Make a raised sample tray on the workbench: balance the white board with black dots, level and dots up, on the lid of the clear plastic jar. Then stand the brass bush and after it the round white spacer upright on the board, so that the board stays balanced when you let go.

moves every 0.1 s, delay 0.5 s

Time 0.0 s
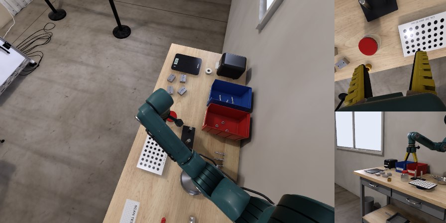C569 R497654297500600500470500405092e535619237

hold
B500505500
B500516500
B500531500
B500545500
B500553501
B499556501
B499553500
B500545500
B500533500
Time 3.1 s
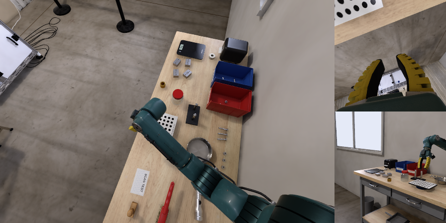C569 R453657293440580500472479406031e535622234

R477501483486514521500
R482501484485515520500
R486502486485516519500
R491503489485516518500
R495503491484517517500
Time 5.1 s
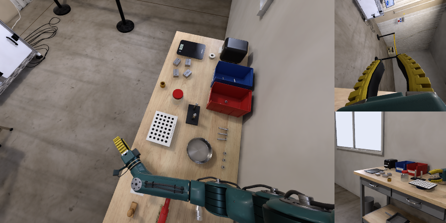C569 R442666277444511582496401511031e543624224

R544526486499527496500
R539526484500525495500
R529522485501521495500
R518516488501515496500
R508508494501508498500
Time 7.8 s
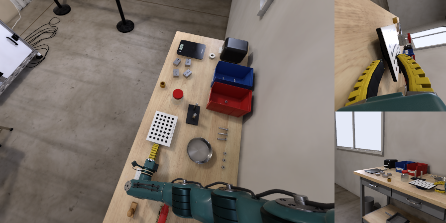C569 R485696273528521594506402520031e516624223

R505500516
R503500510
R501499505
hold
hold
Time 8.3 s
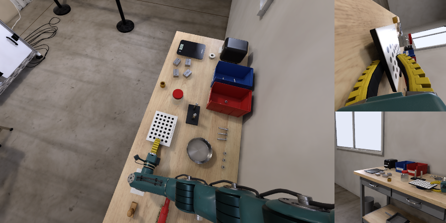C569 R487697282528521594506402520031e520626226

hold
R500500500500500500468
hold
hold
hold
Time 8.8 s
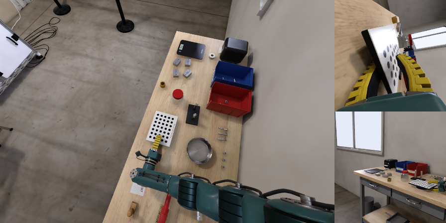C569 R488697285528521594506402520031e521626227

hold
hold
hold
R500496501502500499500
R500491501504500499500
R500484501506500498500
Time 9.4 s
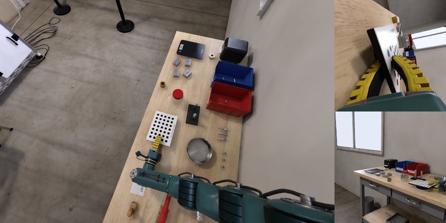C569 R488697285528521594506402520009e521626227

R500479501508500497500
R500476501509500498500
R500473501510500498500
R500468500509500497500
R500463501506500498500
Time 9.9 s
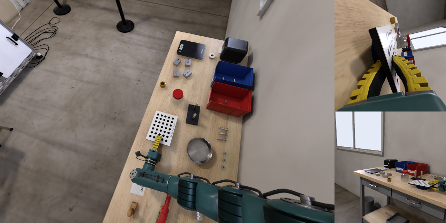C569 R488694285528517594505401516008e522626227

R504462510503501499500
R509464521502503500500
R513468532501504500500
R515472539500505500500
R517477544499506501500
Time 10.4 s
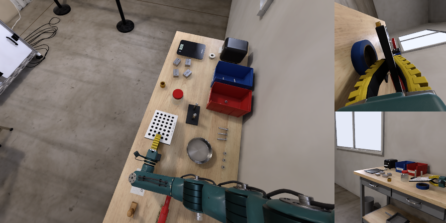C569 R488679285528503596501400503010e530626225

R516481546498506501500
R517487548498506501500
R517494549498507501500
R517502548497508501500
R516508546497507502500
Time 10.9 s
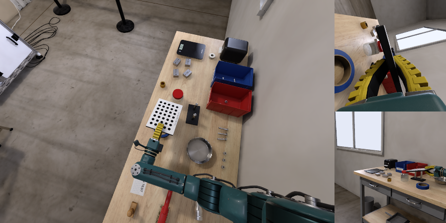C569 R494662301535504594501400504010e539623227

R513510537498506502500
R509509525498504501500
R504505512
R501502503500500500500
R499500500
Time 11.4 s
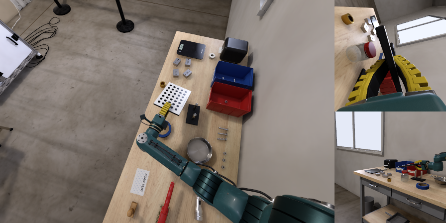C569 R504659327547511587505401509010e532622236

hold
R499500501
R501504503
R502508506
R503511507501501499500
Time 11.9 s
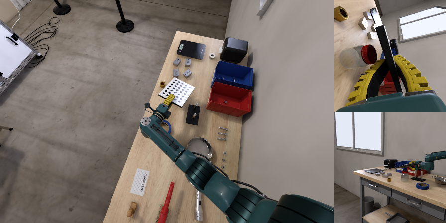C569 R507662336551514585507401512010e529621241

R502512505
R500511503501500500500
R500510500
R500510500
R500510500
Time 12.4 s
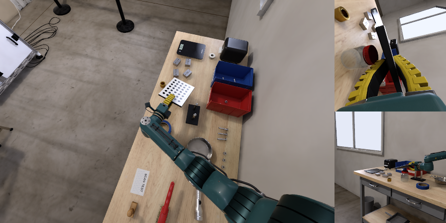C569 R508665338552514585507401512010e527621244

R499510500
R499510499e492496507
R500511499
R500512500
R500511500
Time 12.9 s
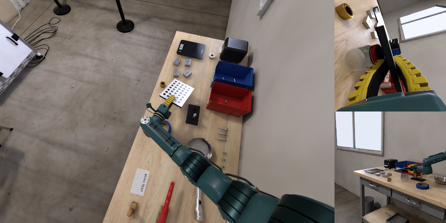C569 R508671339552513584507401511009e524621247

R499508500
R500506500499500501500
R500504500
hold
hold
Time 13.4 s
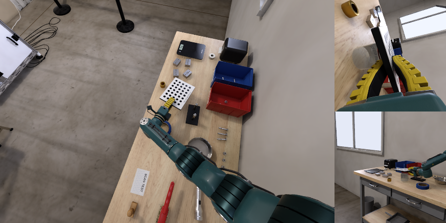C569 R508678338552512585507401511008e520620251

hold
R501501500500500500530
hold
hold
hold
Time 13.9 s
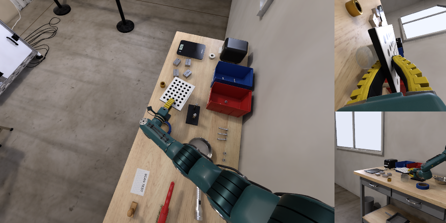C569 R508679338552513584507401511008e519619251

hold
hold
R498500498
R496500494
R493501487
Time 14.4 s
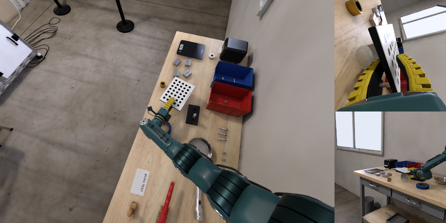C569 R508680338552513584507401511037e519619252

R489501480499500500500
R484500473
R481500469500499500500
R485500475
R493500488e501504493
Re503505497
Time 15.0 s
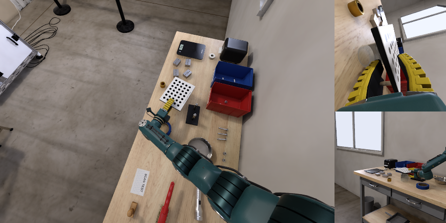C569 R506680334552514584507401511037e519620248

R499500499501499501523
R492500492502494504500
R485499486504487507500
R482499487506481510500
R480498491506477512500
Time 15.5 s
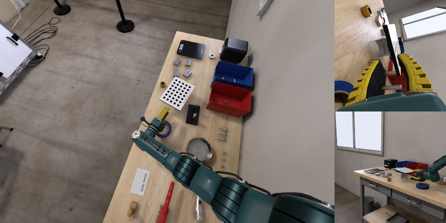C569 R499680323551514585507401512037e519622243

R477497491505476512500
R475498490505475512500
R472498489504474511500
R471498487502473510500
R468497485501473510500
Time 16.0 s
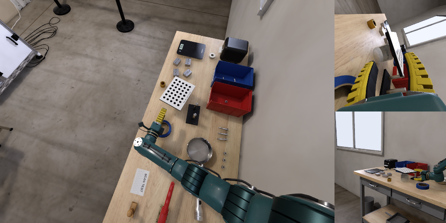C569 R492679318530513595518402508061e531626233

R467497483499473509500
R465497480498473508500
R465498478497473507500
R464499475495472505500
R464499472494472503500
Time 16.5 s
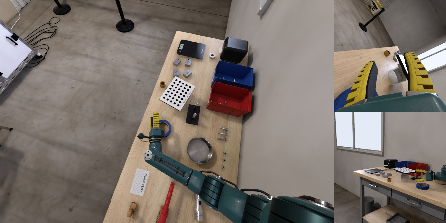C569 R478677312481509598533407515061e545627225

R464498469493472502500
R465498467492472500500
R467499465491473497500
R469500462491474494500
R471499460491475492500
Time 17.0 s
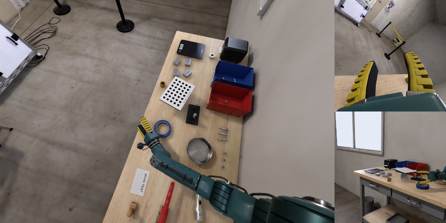C569 R459676300436509576531413538061e551628222

R474498458490475491500
R479500457490476488500
R484500458490477485500
R490502460491480482500
R495503464492482482500
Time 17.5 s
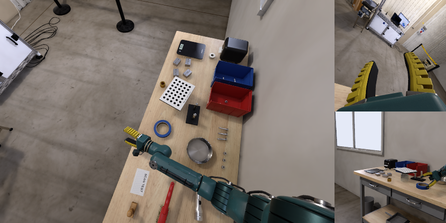C569 R441675281409522535503420560061e551632222

R499503472494487484500
R501501482496491488500
R501501490
hold
hold
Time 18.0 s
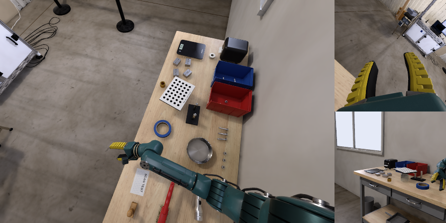C569 R433676258413548492459437565061e546631225

hold
B500499500
B500495500
B500489500
B500483500
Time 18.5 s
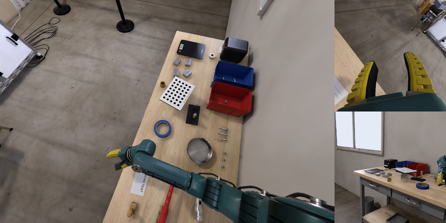C569 R433676251422559480444446563061e543630225

B500476500
B500469500
B500462500
B500457501
B501452501
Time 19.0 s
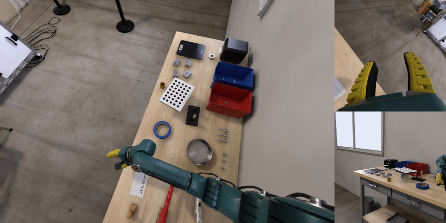C569 R432675249422559480443446563061e543629224

B501447500
B500442500
B500438500
B500435501
B500432501
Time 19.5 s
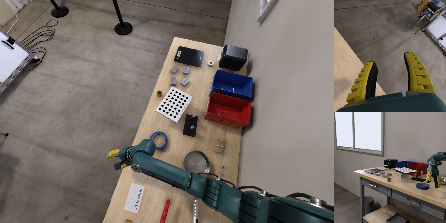C569 R438673256421559482445446564061e548627227

B500430500
B500429500
B500429501
B500429501
B500429500
